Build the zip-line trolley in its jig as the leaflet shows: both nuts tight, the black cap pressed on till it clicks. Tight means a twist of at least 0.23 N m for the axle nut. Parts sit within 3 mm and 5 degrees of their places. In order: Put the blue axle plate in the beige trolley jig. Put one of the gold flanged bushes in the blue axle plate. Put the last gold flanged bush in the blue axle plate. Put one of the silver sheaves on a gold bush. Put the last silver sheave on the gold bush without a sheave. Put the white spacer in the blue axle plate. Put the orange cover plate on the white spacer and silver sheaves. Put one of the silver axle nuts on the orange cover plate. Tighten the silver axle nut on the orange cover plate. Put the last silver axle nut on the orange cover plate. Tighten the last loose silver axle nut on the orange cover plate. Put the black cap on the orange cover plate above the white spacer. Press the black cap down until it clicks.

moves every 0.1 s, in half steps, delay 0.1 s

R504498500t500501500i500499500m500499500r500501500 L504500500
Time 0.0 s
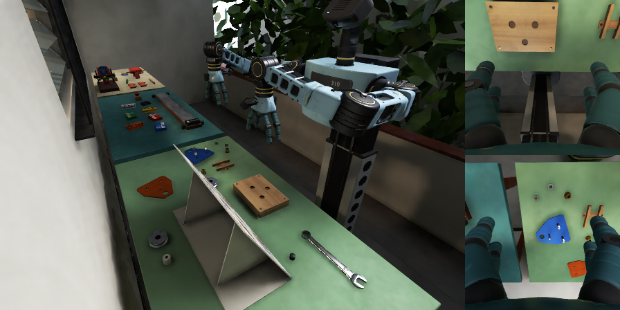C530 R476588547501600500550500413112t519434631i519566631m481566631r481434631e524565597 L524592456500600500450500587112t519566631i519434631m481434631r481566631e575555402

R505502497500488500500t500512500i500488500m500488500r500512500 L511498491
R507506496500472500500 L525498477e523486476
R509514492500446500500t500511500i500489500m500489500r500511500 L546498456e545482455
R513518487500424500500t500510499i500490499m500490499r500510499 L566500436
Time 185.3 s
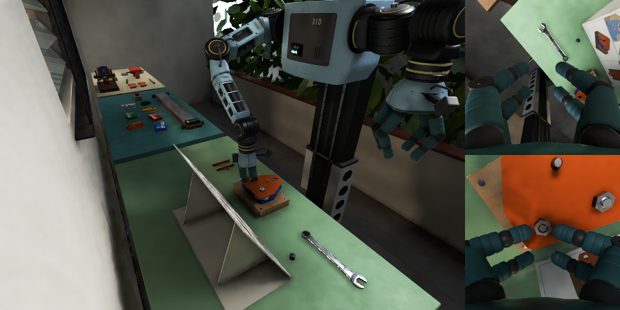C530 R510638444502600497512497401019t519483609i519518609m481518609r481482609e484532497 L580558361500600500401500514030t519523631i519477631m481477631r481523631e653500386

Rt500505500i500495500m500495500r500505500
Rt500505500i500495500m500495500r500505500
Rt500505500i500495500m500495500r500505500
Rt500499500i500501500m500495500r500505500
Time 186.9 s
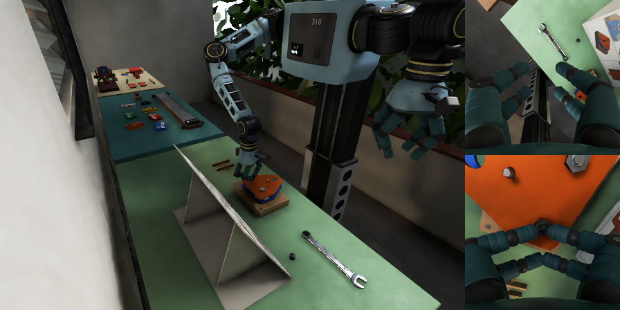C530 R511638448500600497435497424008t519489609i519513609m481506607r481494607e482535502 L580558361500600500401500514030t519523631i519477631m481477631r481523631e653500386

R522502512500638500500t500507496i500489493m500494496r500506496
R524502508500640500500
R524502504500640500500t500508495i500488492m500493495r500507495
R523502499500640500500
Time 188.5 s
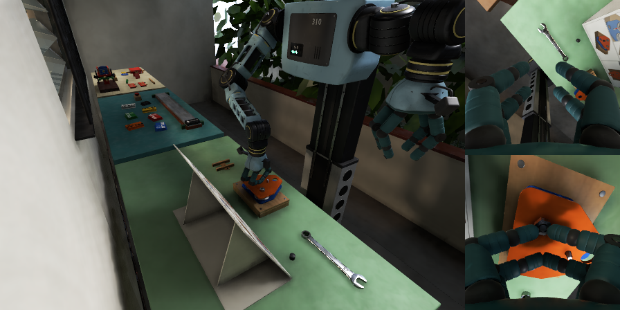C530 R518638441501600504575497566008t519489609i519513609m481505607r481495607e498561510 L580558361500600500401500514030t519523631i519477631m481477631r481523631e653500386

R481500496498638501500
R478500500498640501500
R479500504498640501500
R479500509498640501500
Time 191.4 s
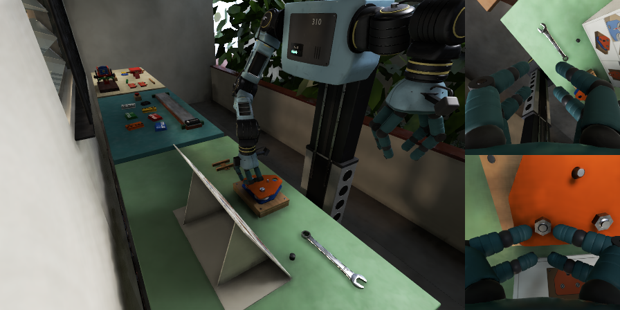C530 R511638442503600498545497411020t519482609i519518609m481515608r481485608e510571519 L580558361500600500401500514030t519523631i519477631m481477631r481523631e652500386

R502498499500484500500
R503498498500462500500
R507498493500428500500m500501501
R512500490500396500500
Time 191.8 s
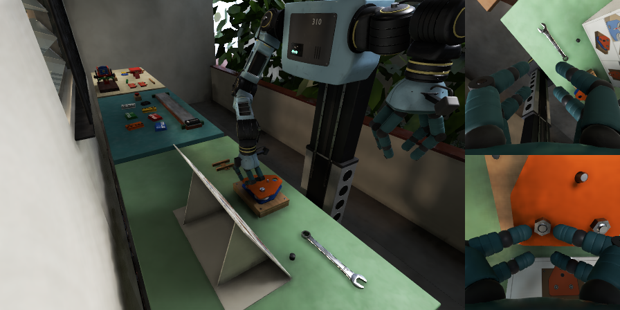C530 R511638442503600499556497417020t519482609i519518609m481517608r481483608e509570518 L580558361500600500401500514030t519523631i519477631m481477631r481523631e653500386

R517500489500374500500
R521498491500364500500
R522498498500362500500
R524498501500362500500
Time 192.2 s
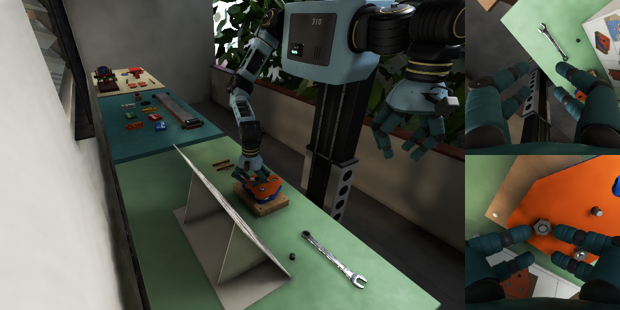C530 R514638440503600501597498475020t519482609i519518609m481518609r481483609e504567514 L580558361500600500401500514030t519523631i519477631m481477631r481523631e653500386

R525498505500360500500
R524498511500360500500
R520500516502360499500
R517500520502362499500
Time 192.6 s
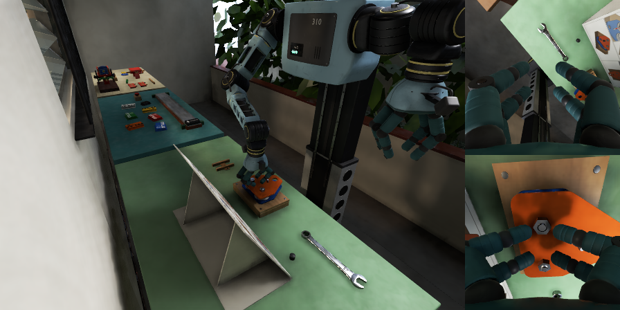C530 R518638440501600503584498554020t519482609i519518609m481518609r481483609e500562511 L580558361500600500401500514030t519523631i519477631m481477631r481523631e653500386

R514500522502362499500
R511498524500362500500
R505498526500360500500
R500500526500360500500
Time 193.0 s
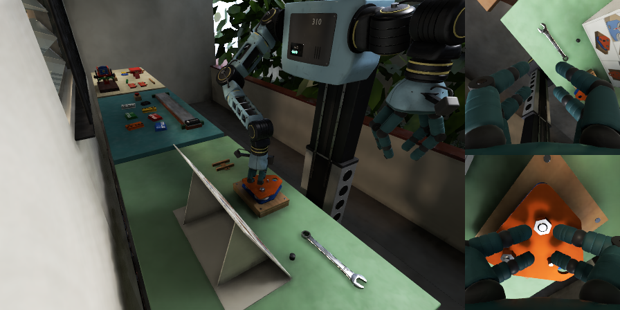C530 R520638443499600503518497598020t519482609i519518609m481518609r481483609e495558509 L580558361500600500401500514030t519523631i519477631m481477631r481523631e653500386

R495500525500360500500
R490500525500362500500
R486498523500362500500
R484498520502362499500
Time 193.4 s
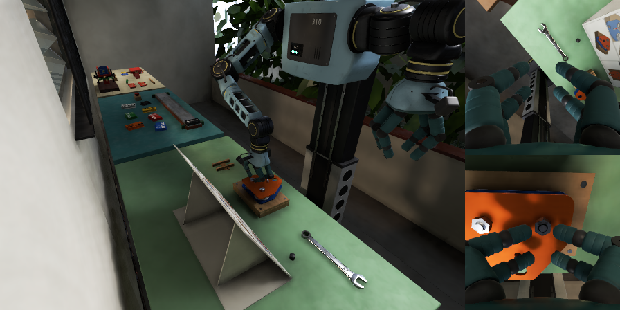C530 R519638447497600501440498580020t519482609i519518609m481518609r481483609e490552509 L580558361500600500401500514030t519523631i519477631m481477631r481523631e653500386

R481498515501360502500
R479500511501360502500
R477500505500360500500
R477498501502362499500
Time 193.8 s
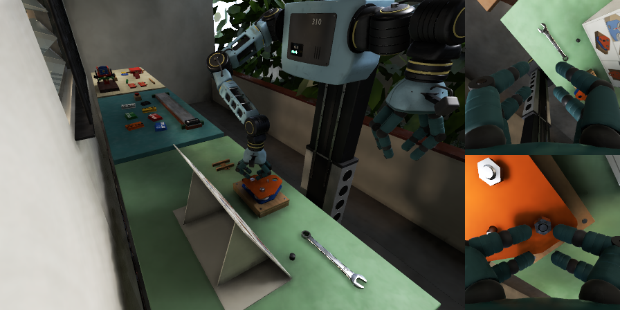C530 R516638449497600498401497511020t519482609i519518609m481518609r481483609e485545508 L580558361500600500401500514030t519523631i519477631m481477631r481523631e653500386

R478498495500362500500
R480498491500362500500
R482500488500360500500
R486500485500360500500
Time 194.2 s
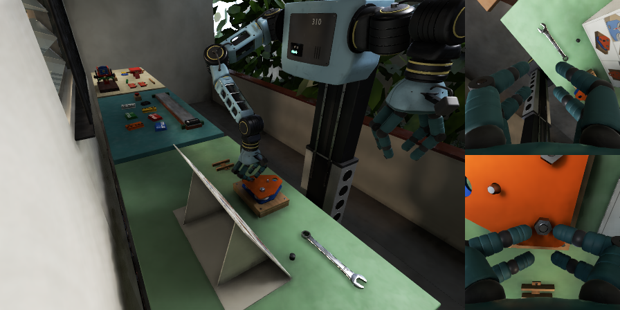C530 R512638448499600497424497435020t519482609i519518609m481518609r481483609e483538504 L580558361500600500401500514030t519523631i519477631m481477631r481523631e653500386

R491500482500360500500
R494500480500362500500
R496498483500394500500
R499498491500438500500
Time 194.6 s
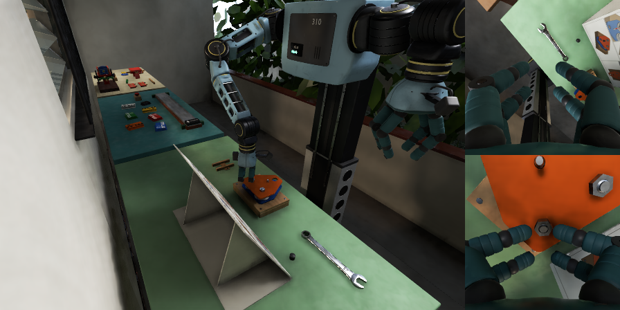C530 R510638445502600497495497400020t519482609i519518609m481518609r481483609e483533499 L580558361500600500401500514030t519523631i519477631m481477631r481523631e653500386

hold
hold
hold
hold
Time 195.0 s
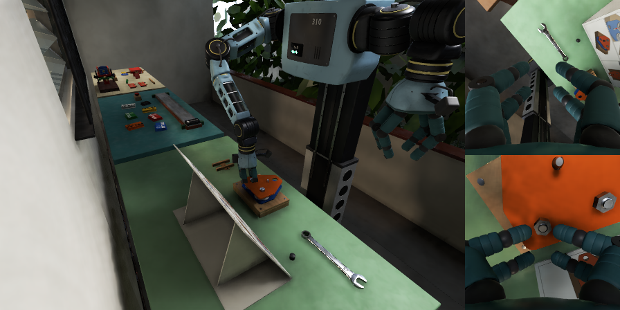C530 R510638444503600498513497401020t519482609i519518609m481518609r481483609e484532497 L580558361500600500401500514030t519523631i519477631m481477631r481523631e653500386

Rt500505500i500495500m500495500r500504501
hold
Rt500505500i500495500m500495500r500505500
Rt500505500i500495500m500495500r500505500
Rt500505500i500497500m500495500r500505500
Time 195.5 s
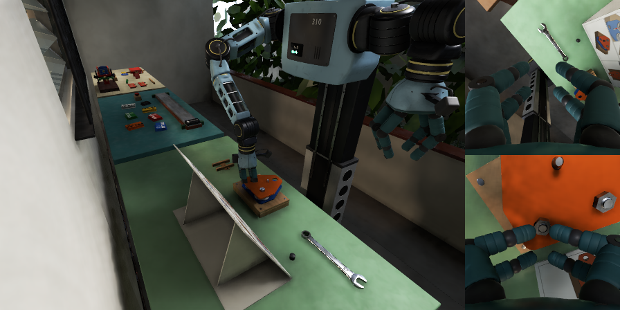C530 R510638444503600498513497401012t519486609i519514609m481513609r481486609e484532497 L580558361500600500401500514030t519523631i519477631m481477631r481523631e653500386

Rt500499500i500501500m500495500r500505500
Ri500501500m500495500r500505500
Rt500499499m500495500r500505500
Rt500502499i500498499m500499499r500501499
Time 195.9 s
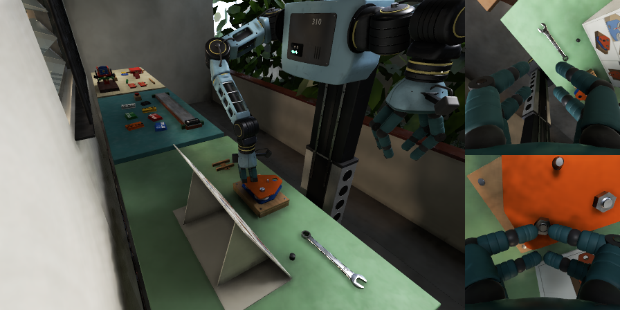C530 R510638444503600498513497401010t519487609i519513609m481508609r481492609e484532497 L580558361500600500401500514030t519523631i519477631m481477631r481523631e653500386

Rt500505498i500494497m500497496r500503496
R500500504498506501500i500495498m500498497r500502497
R501500509498526501500i500495497m500497497r500503497
R501500513500554500500i500494497m500497498r500503498
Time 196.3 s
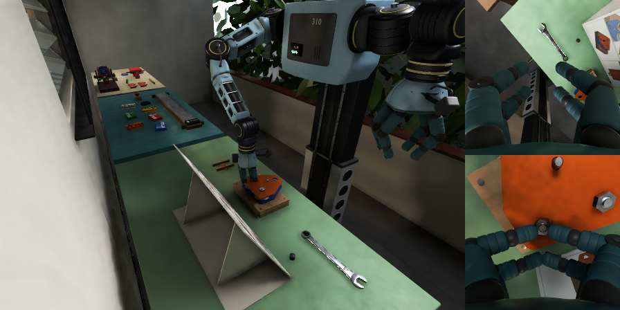C530 R510638444502600497511497401009t519488609i519513609m481506608r481493608e484532497 L580558361500600500401500514030t519523631i519477631m481477631r481523631e653500386

R504500517500588500500t500504497i500493495m500496497r500504497
R507500522500616500500t500505497i500492495
R512500523500632500500m500495497r500505497
R514500522500638500500
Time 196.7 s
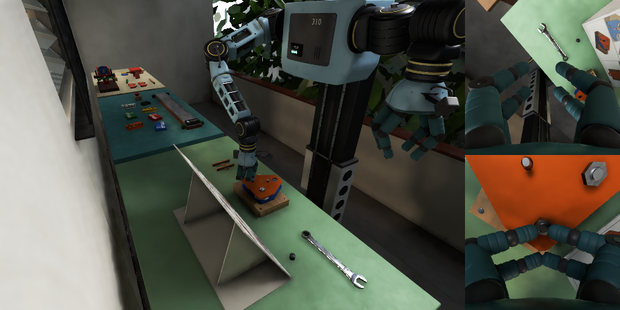C530 R510638446500600497460497409009t519488609i519513609m481506607r481494607e483534500 L580558361500600500401500514030t519523631i519477631m481477631r481523631e653500386

R519502519500638500500t500506496i500490494m500494496r500506496
R521502515500640500500
R524502511500640500500t500507495i500489493m500493495r500507495
R523502506499640498500
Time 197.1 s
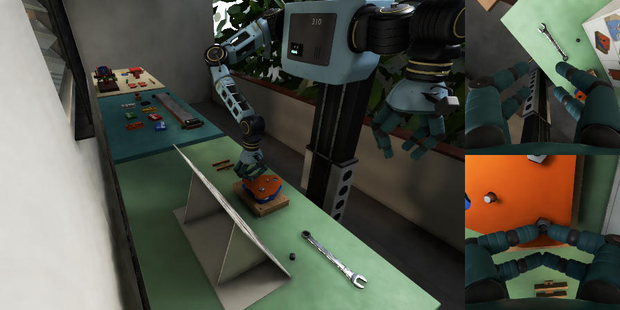C530 R513638449498600497406497467009t519488609i519513609m481505607r481494607e483539505 L580558361500600500401500514030t519523631i519477631m481477631r481523631e653500386

R524502501499640498500t500508495i500488491m500492494r500508494
R524502497500640500500
R521502491500640500500t500508494i500487490m500491493r500509493
R519502488500638500500
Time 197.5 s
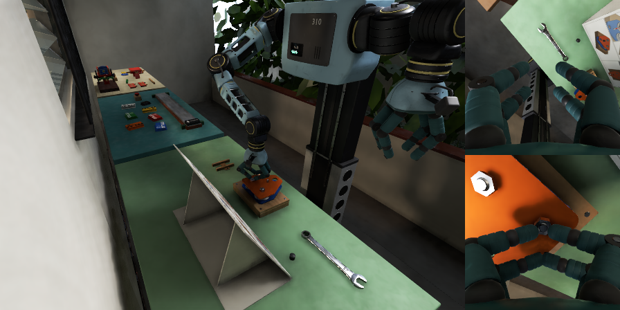C530 R517638449497600500411497546008t519489609i519513609m481505607r481494607e486546508 L580558361500600500401500514030t519523631i519477631m481477631r481523631e653500386

R515502486499638498500
R511502484499640498500
R507502481500640500500
R501502480500640500500
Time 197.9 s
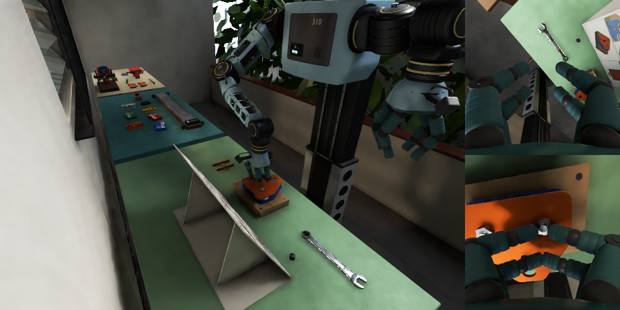C530 R520638446498600502473497596008t519488609i519513609m481505607r481495607e491553509 L580558361500600500401500514030t519523631i519477631m481477631r481523631e653500386

R497500481500640500500
R493500481499640498500
R489500483499640498500
R486500485498638501500
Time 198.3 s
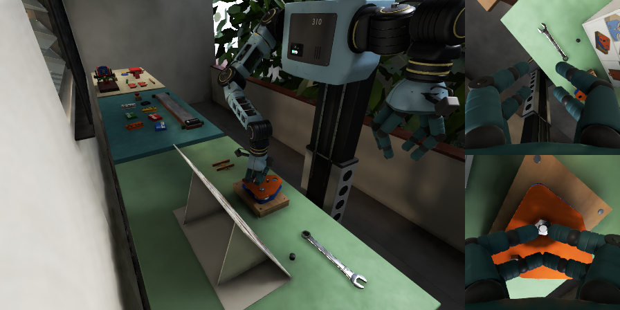C530 R519638442500600504553497585008t519488609i519513609m481505607r481495607e496559509 L580558361500600500401500514030t519523631i519477631m481477631r481523631e653500386

R482500490498638501500
R480500494498640501500
R480500499500640500500
R478500502500640500500
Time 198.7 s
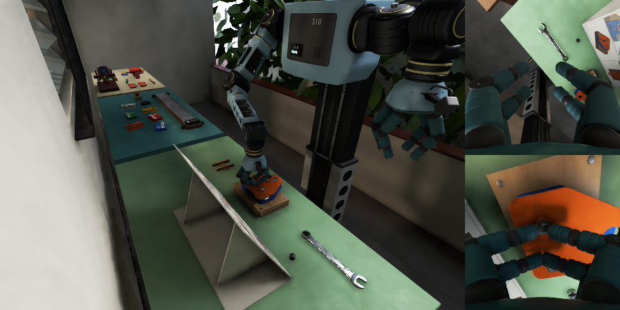C530 R516638440503600502598497520008t519488609i519513609m481505607r481495607e501563511 L580558361500600500401500514030t519523631i519477631m481477631r481523631e653500386

R478500507500638500500
R480500513498640501500
R482500516498640501500
R486500516500626500500
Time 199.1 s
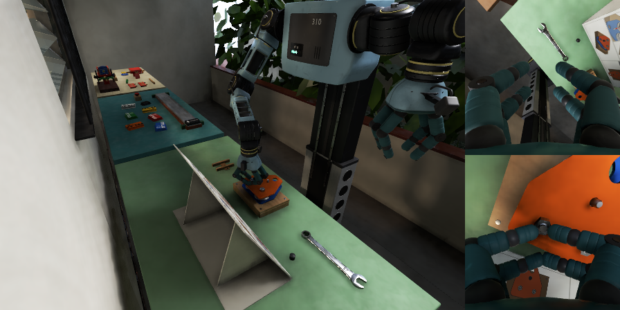C530 R512638441504600500581497442008t519488609i519513609m481505607r481495607e505568515 L580558361500600500401500514030t519523631i519477631m481477631r481523631e653500386

R491500513500584500500
hold
hold
hold
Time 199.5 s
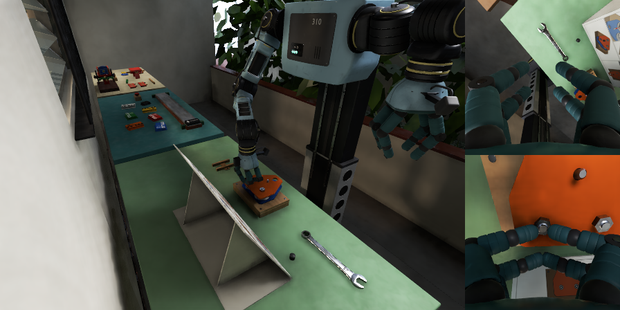C530 R511639442503600498546497411008t519488609i519513609m481505607r481495607e510571519 L580558361500600500401500514030t519523631i519477631m481477631r481523631e653500386

R501500502500502500500
hold
hold
Ri500488491m500492493
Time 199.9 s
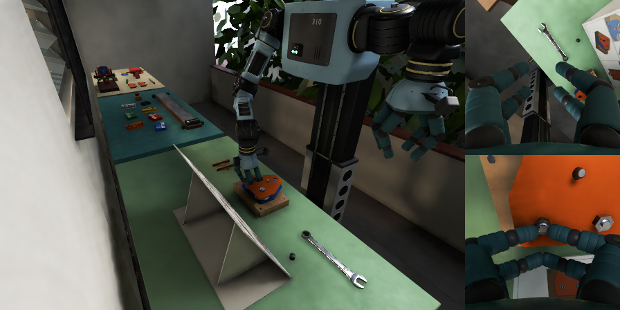C530 R511639442503600498545497411008t519488609i519513609m481505607r481495607e510571519 L580558361500600500401500514030t519523631i519477631m481477631r481523631e652500386

Rt500504497i500494496m500496497r500504497
Rt500499500i500501500m500501500r500499500
Rt500497500i500503500m500503500r500497500
Rt500495500i500505500m500504500r500495500
Rt500493500i500506500m500510500r500490500
Rt500496500i500503500m500509501r500491501
Rm500508501r500493501
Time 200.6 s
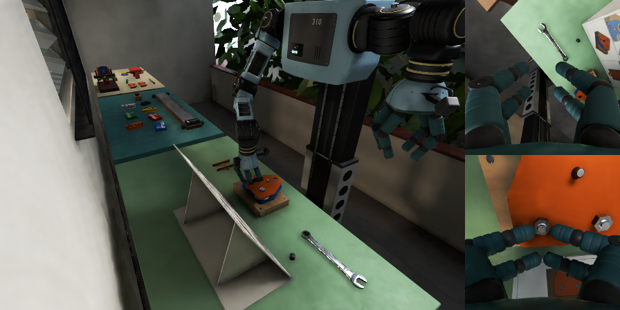C530 R511639442503600498545497411017t519484609i519517609m481510608r481489608e510571519 L580558361500600500401500514030t519523631i519477631m481477631r481523631e653500386

hold
R501498502500484500500r500498501
R503498498500462500500
R507498493498428501500
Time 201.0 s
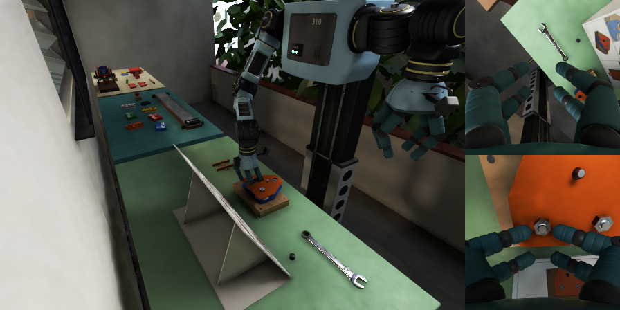C530 R511639442503600498547497412020t519482609i519518609m481517609r481483608e510571519 L580558361500600500401500514030t519523631i519477631m481477631r481523631e653500386

R512498490498396501500
R518498491500374500500
R522498493501364502500
R522500498501362502500
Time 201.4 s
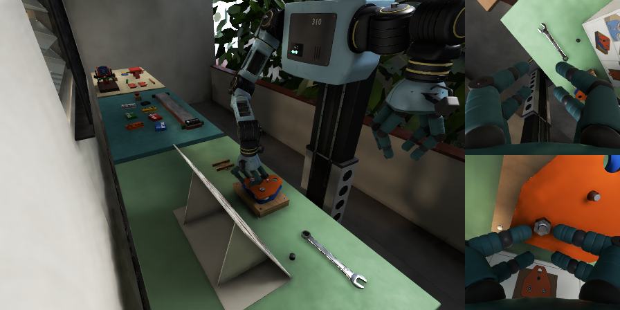C530 R513638440503600500585497447020t519482609i519518609m481518609r481482609e506568516 L580558361500600500401500514030t519523631i519477631m481477631r481523631e653500386

R524500501500362500500
R525500505502362499500
R523498509502362499500
R520498516500362500500
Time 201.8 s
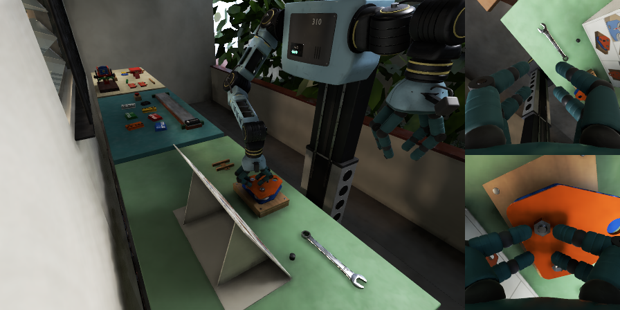C530 R516639440502600502597498526020t519482609i519518609m481518609r481482609e501564511 L580558361500600500401500514030t519523631i519477631m481477631r481523631e653500386

R516498518500362500500
R512500523500362500500
R511500524502362499500
R505500526502362499500
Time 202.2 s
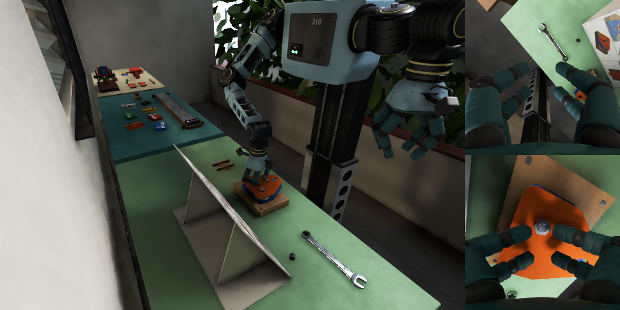C530 R519638442499600503547498588020t519482609i519518609m481518609r481482609e496559510 L580558361500600500401500514030t519523631i519477631m481477631r481523631e653500386

R500498526502362499500
R495498525500360500500
R492498524500360500500
R488498522500362500500
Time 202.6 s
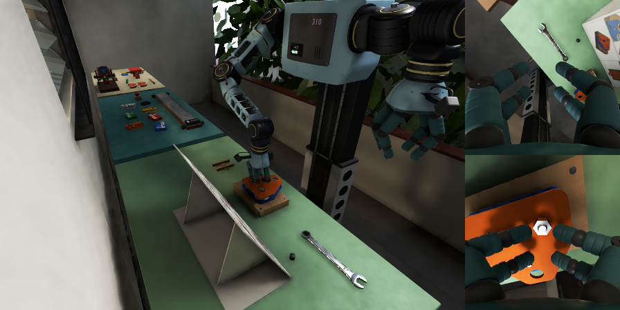C530 R520639446497600502468497595020t519482609i519518609m481518609r481482609e491553509 L580558361500600500401500514030t519523631i519477631m481477631r481523631e653500386

R484500520500362500500
R479500516500362500500
R479500511500362500500
R477498505500362500500
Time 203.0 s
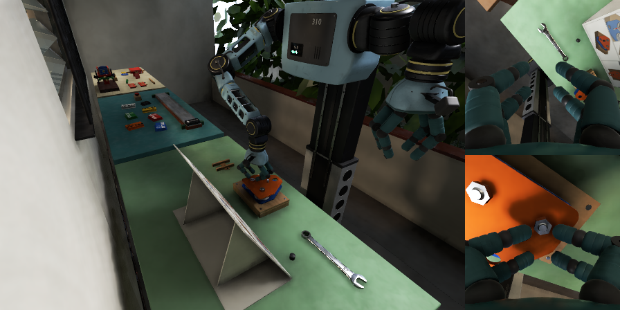C530 R517639449497600499409497542020t519482609i519518609m481518609r481482609e486547508 L580558361500600500401500514030t519523631i519477631m481477631r481523631e653500386

R477498501501362502500
R479498497501362502500
R480500491501362502500
R482500488500360500500
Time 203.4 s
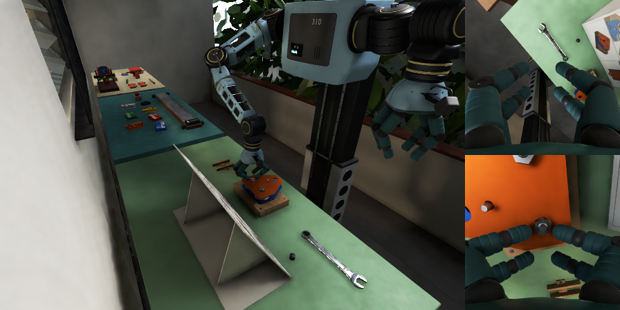C530 R513639449498600497407497462020t519482609i519518609m481518609r481482609e483540505 L580558361500600500401500514030t519523631i519477631m481477631r481523631e653500386

R486500485500362500500
R490498488500394500500
R496498493500438500500
hold
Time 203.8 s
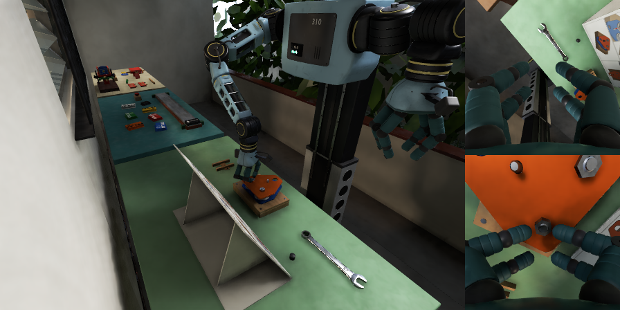C530 R511639447500600496460497408020t519482609i519518609m481518609r481482609e483534500 L580558361500600500401500514030t519523631i519477631m481477631r481523631e653500386

hold
hold
hold
R501500502503500501500t500505500i500495500m500495500r500505500
R501500502507500503500
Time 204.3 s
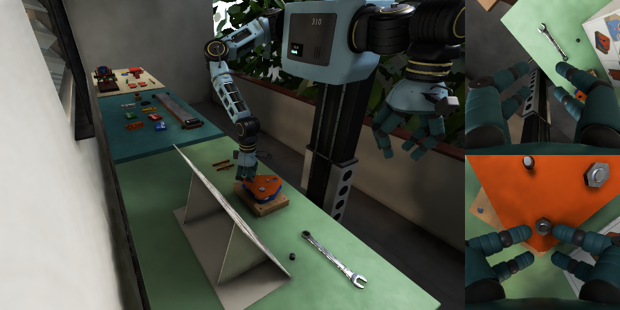C530 R510639446501600497471497404020t519482609i519518609m481518609r481482609e483534500 L580558361500600500401500514030t519523631i519477631m481477631r481523631e653500386

Rt500505500i500495500r500505500
Rt500505500i500495500m500495500r500505500
Rt500505500i500499500m500495500r500505500
Rt500499500m500495500r500505500
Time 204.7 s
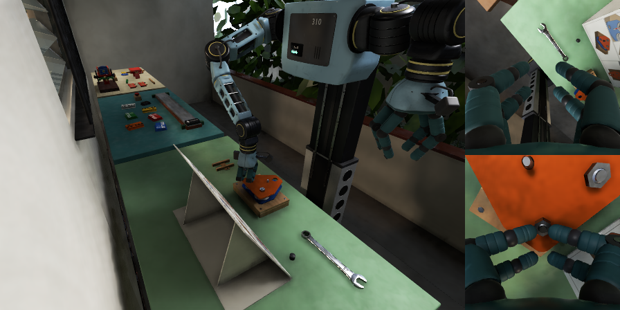C530 R510639446500600500471499404010t519487609i519513609m481513609r481488609e484534498 L580558361500600500401500514030t519523631i519477631m481477631r481523631e653500386

Rt500498500i500501500m500495500r500505500
Rt500498500m500495500r500505500
Rt500501500i500499500m500499500r500501500
R500500504500504500500t500506496i500492495m500494495r500506494
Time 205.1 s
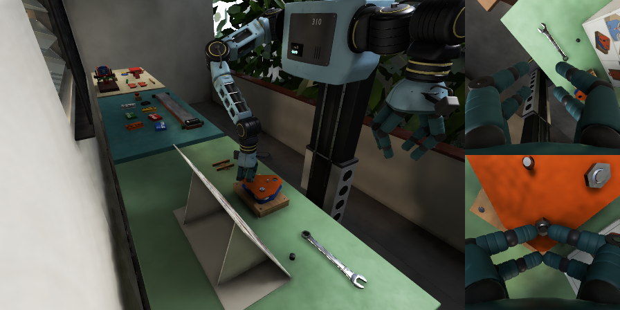C530 R510639446500600500471499404010t519487609i519513609m481507609r481493609e484534498 L580558361500600500401500514030t519523631i519477631m481477631r481523631e653500386

R502500506500522500500t500503498i500496498m500498497r500503497
R504500509500548500500t500503499i500496498m500497497
R507500515500584500500t500503499i500495498r500503498
R512500519500612500500i500495497m500496497
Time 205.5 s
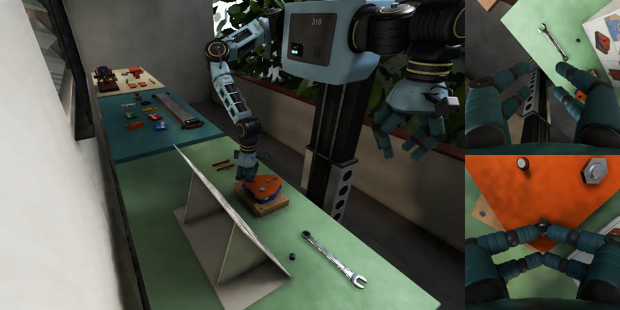C530 R511639446500600500460500408007t519489608i519512608m481507608r481494608e484534499 L580558361500600500401500514030t519523631i519477631m481477631r481523631e653500386

R516500518500632500500t500504498i500494497r500504497
R520502516500640500500i500493496m500495497r500505497
R524502511500642500500t500505497i500492495r500506496
R523502506499642498500m500494496
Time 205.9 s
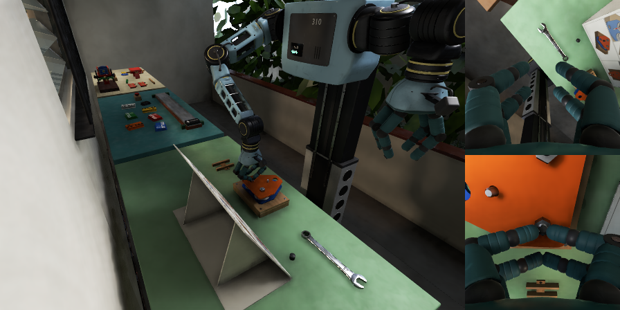C530 R513638449500600500410500456007t519489609i519512609m481506607r481494608e483538503 L580558361500600500401500514030t519523631i519477631m481477631r481523631e653500386

R524502501499642498500
R524502497500642500500t500506496i500491494m500493495r500507495
R522502493500642500500t500507495i500490493
R519502488500642500500m500492494r500508494
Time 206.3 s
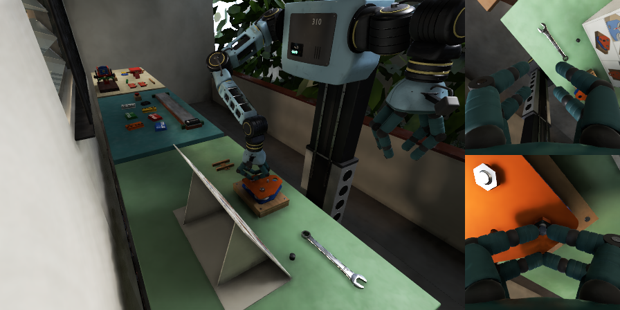C530 R517639449500600500407500537007t519489609i519512609m481506607r481495608e485545507 L580558361500600500401500514030t519523631i519477631m481477631r481523631e653500386

R515502486500642500500i500489492
R511502484499642498500t500508494i500488491m500491493r500509493
R507502481499642498500
R501502480499642498500t500509494i500487490m500490492r500510492
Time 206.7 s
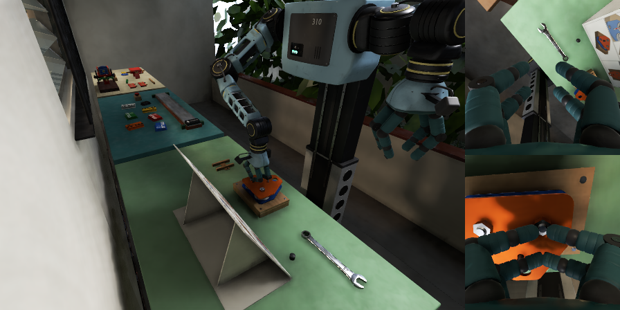C530 R520639446500600501465499594007t519489609i519512609m481506607r481495608e490552509 L580558361500600500401500514030t519523631i519477631m481477631r481523631e653500386

R497502481500644500500
R493502481500644500500t500509493i500486489m500489491r500511491
R487502484500642500500
R484502486498636501500t500510492i500485488m500488490r500512490
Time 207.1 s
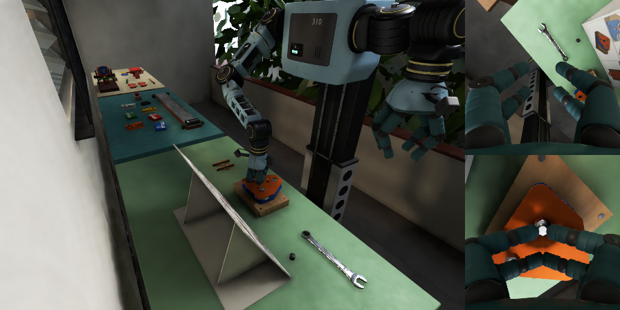C530 R519639442500600501547499588007t519489609i519512609m481505607r481495607e495558510 L580558361500600500401500514030t519523631i519477631m481477631r481523631e653500386

R487502491498606501500
R491500497498574501500t500511492i500484487m500487489r500513489
R494500499498548501500
R496500500500538500500t500512491i500483486m500487488r500514488
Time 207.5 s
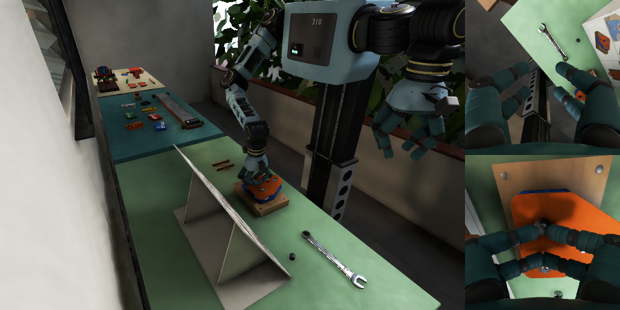C530 R517639440500600501591500541007t519489609i519512609m481505607r481495607e499562511 L580558361500600500401500514030t519523631i519477631m481477631r481523631e653500386

R496500500499534498500
R496500500499532498500t500512490i500482485m500486487r500514487e503502501
R498500501498522501500
R498500501498512501500t500513489i500481483m500485485r500515485
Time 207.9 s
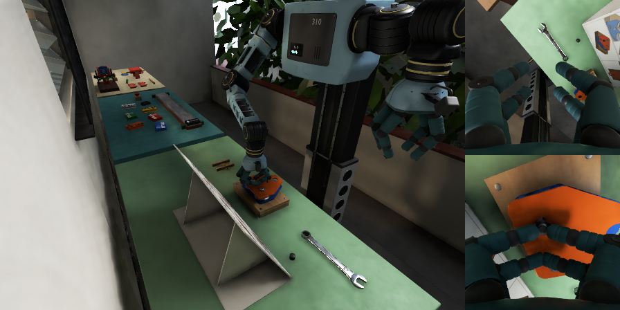C530 R516639440501600500598499521007t519489609i519512609m481505607r481495607e500563512 L580558361500600500401500514030t519523631i519477631m481477631r481523631e653500386

hold
hold
Rt500514488i500480481m500484484r500516484
hold
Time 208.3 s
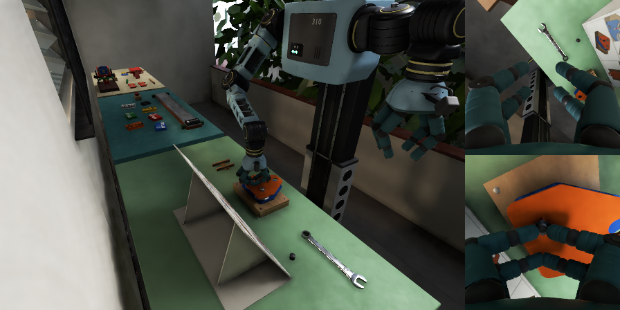C530 R516639440500600500599500516007t519489609i519512609m481505607r481495607e500563512 L580558361500600500401500514030t519523631i519477631m481477631r481523631e653500386

Ri500479480m500483483r500517483
hold
R499502503500508500500t500515487i500479479m500483482r500518482
R498502501500518500500
R497502502500528500500t500516486i500478478m500482481r500518480
R495500503500534500500
R495500503500536500500t500516485i500477476m500481480r500519479
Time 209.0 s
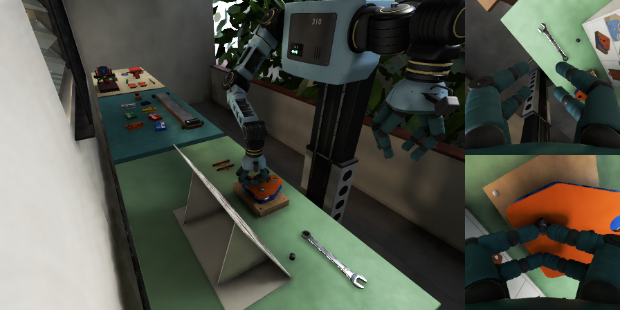C530 R515639440501600500600499508007t519489609i519512609m481505607r481496607e500563512 L580558361500600500401500514030t519523631i519477631m481477631r481523631e653500386

R495500503500536500500
R495500503500536500500
R495500503500536500500
R495500503498536501500
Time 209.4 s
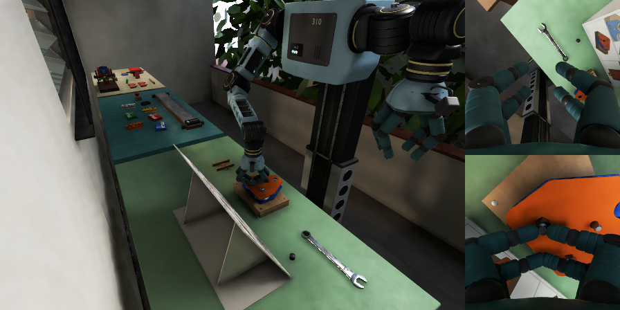C530 R514639440501600500599499488007t519489609i519512609m481505607r481496607e502564513 L580558361500600500401500514030t519523631i519477631m481477631r481523631e653500386

R495500503498536501500
R495500503500538500500
R495500503500538500500
R496500505500532500500
